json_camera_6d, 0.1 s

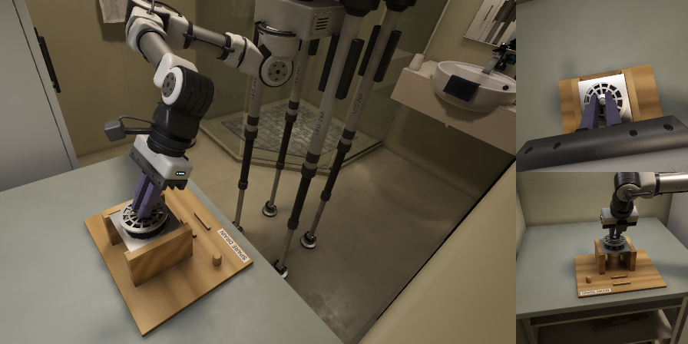R -209 63 523, -44 85 29, -68 -53 51, 13. Camera 1358, 13 -77 -63
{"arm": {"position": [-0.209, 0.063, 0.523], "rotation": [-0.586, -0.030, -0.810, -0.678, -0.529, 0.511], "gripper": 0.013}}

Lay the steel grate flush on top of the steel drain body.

{"arm": {"position": [-0.208, 0.066, 0.526], "rotation": [-0.601, 0.001, -0.799, -0.678, -0.530, 0.510], "gripper": 0.007}}
